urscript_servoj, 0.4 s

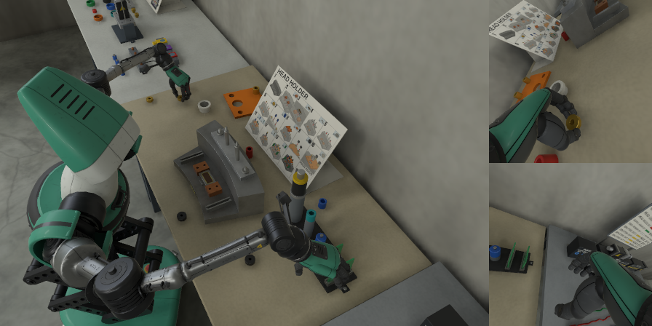R joints 139 38 -110 59 100 -70 18, 703 -283 301, 0 1 -100, 100 3 0, 70, tips 15 4 125, 21 89 126, 4 89 125, -13 90 122, -28 92 108. L joints 112 123 -97 71 124 -83 -86, 214 690 34, 0 0 -100, -86 52 0, 23, tips 15 -27 124, 24 -64 125, 7 -66 125, -10 -41 57, -22 -41 51. Torso joints 142. Base. Camera 552 -735 1168, -3 67 -74, 100 3 -1
servoj([2.4345, 0.6678, -1.9128, 1.0357, 1.7534, -1.2235, 0.3216]) # right
rq_move(69) # right
set_thumb([0.015, 0.004, 0.125]) # right
set_index([0.021, 0.089, 0.126]) # right
set_middle([0.004, 0.089, 0.125]) # right
set_ring([-0.013, 0.090, 0.122]) # right
set_little([-0.028, 0.092, 0.108]) # right
servoj([1.9466, 2.1465, -1.6999, 1.2432, 2.1696, -1.4494, -1.4975]) # left
rq_move(194) # left
set_thumb([0.015, -0.027, 0.124]) # left
set_index([0.024, -0.064, 0.125]) # left
set_middle([0.007, -0.066, 0.125]) # left
set_ring([-0.010, -0.041, 0.057]) # left
set_little([-0.022, -0.041, 0.051]) # left
set_torso([0.142])
set_base([0.000, 0.000, 0.0000])

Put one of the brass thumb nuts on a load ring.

rq_move(68) # right
set_thumb([0.016, 0.004, 0.125]) # right
set_middle([0.004, 0.090, 0.125]) # right
set_ring([-0.013, 0.089, 0.122]) # right
servoj([1.9266, 2.2440, -1.5742, 1.5113, 2.1396, -1.4915, -1.3600]) # left
rq_move(234) # left
set_thumb([0.018, -0.057, 0.113]) # left
set_index([0.021, -0.048, 0.120]) # left
set_middle([0.006, -0.051, 0.119]) # left
set_ring([-0.010, -0.043, 0.056]) # left
set_little([-0.021, -0.041, 0.051]) # left
set_base([0.000, 0.000, 0.0001])
